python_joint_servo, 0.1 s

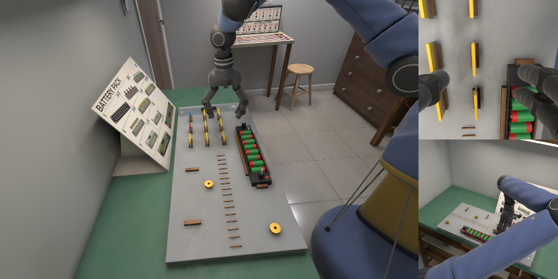R joints -5 126 1 117 -69 31 -23, 540 -599 928, -4 2 -100, -84 55 4, 78, tips 0 -57 177, 15 44 178, -15 43 178. Torso joints 469. Base. Camera 930 -92 1332, -40 -66 -64, -83 55 -5
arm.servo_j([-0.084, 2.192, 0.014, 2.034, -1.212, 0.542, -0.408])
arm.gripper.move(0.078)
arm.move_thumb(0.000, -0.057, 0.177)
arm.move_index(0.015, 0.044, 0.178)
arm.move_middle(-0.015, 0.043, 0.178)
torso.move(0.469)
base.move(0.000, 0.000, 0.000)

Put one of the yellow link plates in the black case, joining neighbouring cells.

arm.servo_j([-0.095, 2.194, 0.007, 2.018, -1.208, 0.538, -0.443])
arm.gripper.move(0.059)
arm.move_thumb(0.000, -0.047, 0.177)
arm.move_index(0.015, 0.032, 0.178)
arm.move_middle(-0.015, 0.031, 0.178)
